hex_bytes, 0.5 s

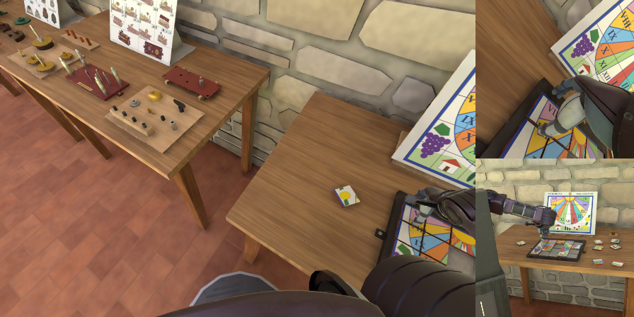R 476 548 205, 7 99 -13, 56 8 83, 64, tips 13 1 105, 20 77 106, 5 78 106, -8 34 49, -18 34 45. Base. Camera 1432, 0 83 56, 100 0 0

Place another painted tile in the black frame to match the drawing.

7FF7F77DA7FF8017F130C8007D98008008228008008197F48018028278057F7826800800800
